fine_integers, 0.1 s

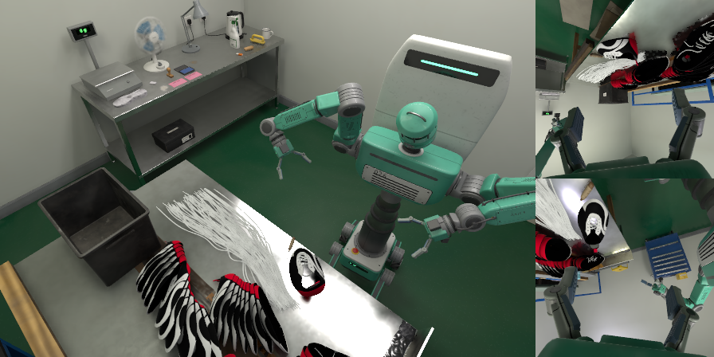R 365 -363 359, 22 75 -62, -79 51 34, 116. L 414 122 327, 46 -67 -58, 75 64 -16, 116. Base. Camera 1215 63 1284, -58 -39 -72, -56 83 0
36542,-36317,35924,-9815,22009,8882,11600,41387,12209,32666,8633,20981,-6443,11600,0,0,0

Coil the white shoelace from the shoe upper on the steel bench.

36575,-36339,35899,-9815,22009,8882,10800,41427,12197,32636,8633,20981,-6443,11200,0,0,0
